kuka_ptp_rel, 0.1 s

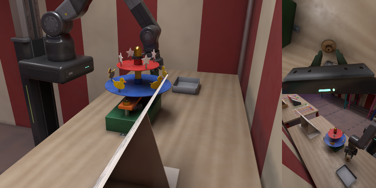R joints -14 54 91 8 28 -33, 560 74 58, 10 9 -99, -65 76 0, 44. Torso joints 498. Base. Camera 959 -911 426, -40 83 -38, 90 43 -1

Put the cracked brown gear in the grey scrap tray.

; hold
